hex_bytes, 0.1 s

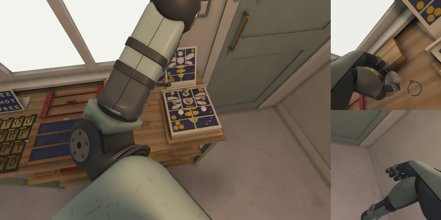R 518 354 -71, 0 100 0, 73 0 69, 81, tips 13 -10 103, 18 89 104, 3 90 105, -11 90 102. L -91 568 463, -2 100 0, 36 1 -93, 23, tips 13 -21 104, 20 -57 106, 5 -57 105, -9 -36 47. Base. Head 47 58. Camera 712, 0 85 52, 100 0 0

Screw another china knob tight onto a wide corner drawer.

7FB7F77FE8008008000008008008008008008008008008008008008008879027FA80880874DE68800800800800800800800800800800800800800800800800800
